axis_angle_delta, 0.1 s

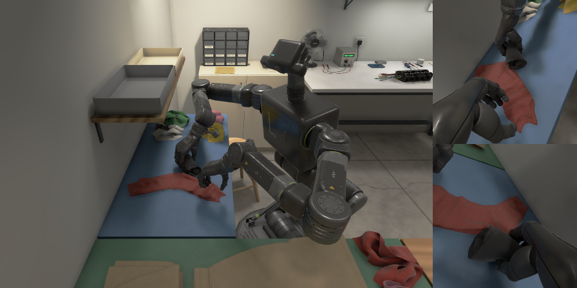R 461 -146 821, 2 0 -100, 97 23 2, 15, tips 16 34 123, 21 64 125, 4 63 125, -13 61 122, -28 61 109. L 418 64 866, 1 -2 -100, -59 81 -2, 42, tips 15 -18 124, 21 -75 125, 4 -75 125, -12 -76 122, -28 -78 109. Base. Camera 702 760 1538, -32 -77 -55, -92 39 0

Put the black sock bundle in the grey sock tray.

right position: -0.5 -0.4 0.4; gripper: 0.0; thumb: 0.1 0.9 -0.3; index: 0.0 -0.6 -0.2; middle: 0.0 -0.2 -0.1; ring: 0.0 -0.1 0.0; little: 0.0 0.0 0.0
left position: 0.0 0.0 0.0; gripper: 4.2; thumb: 0.0 0.0 0.0; index: 0.0 0.1 0.0; middle: 0.0 0.0 0.0; ring: 0.0 -0.1 0.0; little: 0.0 0.0 0.0
base: 0.0 0.0 0.0
